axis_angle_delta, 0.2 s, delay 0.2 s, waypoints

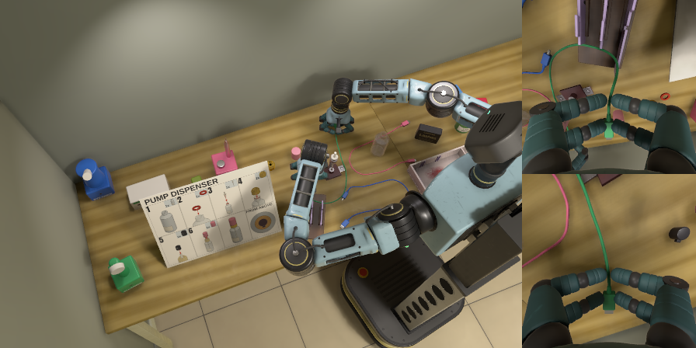R 537 76 38, -4 2 -100, 58 81 0, 4, tips 19 -10 109, 19 10 109, -19 14 112, -19 -14 112. L 409 282 104, 16 -9 -98, 47 88 0, 3, tips 19 10 109, 19 -10 109, -19 -11 109, -19 11 109. Base. Camera -139 738 1472, 41 -21 -89, -50 -86 -3

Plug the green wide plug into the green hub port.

right position: 0.0 -0.1 0.3; rotation: 0.02 -0.18 0.98 0.9; gripper: 0.4; thumb: 0.0 0.0 0.0; index: 0.0 0.0 0.0; middle: 0.0 -1.3 -1.0; ring: 0.0 1.2 -0.8
left position: -0.1 -0.1 0.2; gripper: 0.3; thumb: 0.0 -0.1 0.0; index: 0.0 0.1 0.0; middle: 0.0 2.2 -2.5; ring: 0.0 -2.2 -2.5
base: 0.0 0.0 0.0
